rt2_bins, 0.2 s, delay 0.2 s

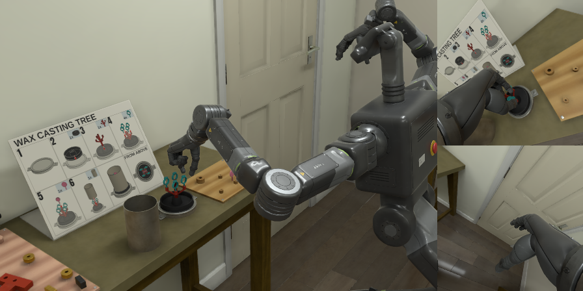R 345 -366 281, 0 0 -100, 100 0 0, 96, tips 15 -12 123, 21 106 124, 4 106 125, -13 107 122, -28 104 102. L 479 450 111, 0 0 -100, -100 -4 0, 7, tips 15 -32 124, 15 -63 126, 7 -44 73, -10 -40 65, -21 -39 59. Base. Camera -438 1416 787, 58 -70 -41, -78 -62 -4

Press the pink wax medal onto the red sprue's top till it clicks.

0 128 128 128 128 128 128 0 128 128 128 128 128 128 128 128 128 128 128 128 128 128 128 123 94 119 128 128 125 237 128 128 128 128 128 128 128 128 128 128 128 128 128 128 128 128 128 128
